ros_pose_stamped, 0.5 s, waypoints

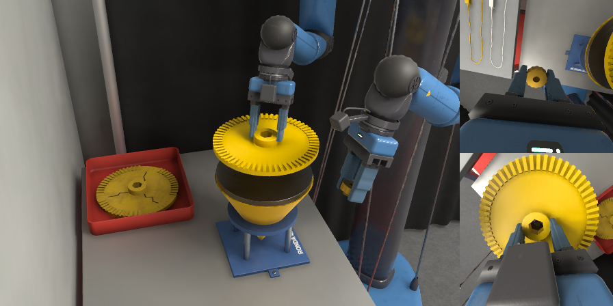R 390 -123 341, 33 14 -93, 39 -92 0, 52. L 468 132 357, 33 -7 -94, -58 -80 -15, 37. Base. Camera 1176 433 941, -63 -53 -56, -65 76 0
right_pose: {position: {x: 0.3896, y: -0.1232, z: 0.3410}, orientation: {x: -0.963, y: -0.197, z: -0.178, w: 0.039}}
right_gripper: {position: 0.0518}
left_pose: {position: {x: 0.4679, y: 0.1325, z: 0.3568}, orientation: {x: -0.933, y: 0.315, z: -0.172, w: 0.021}}
left_gripper: {position: 0.0373}
base: {forward: 0.0000, left: 0.0000, turn_left: 0.000}

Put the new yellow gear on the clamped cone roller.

right_pose: {position: {x: 0.3882, y: -0.1235, z: 0.2965}, orientation: {x: -0.963, y: -0.200, z: -0.179, w: 0.039}}
right_gripper: {position: 0.0419}
left_pose: {position: {x: 0.4676, y: 0.1324, z: 0.3574}, orientation: {x: -0.933, y: 0.315, z: -0.172, w: 0.021}}
left_gripper: {position: 0.0275}
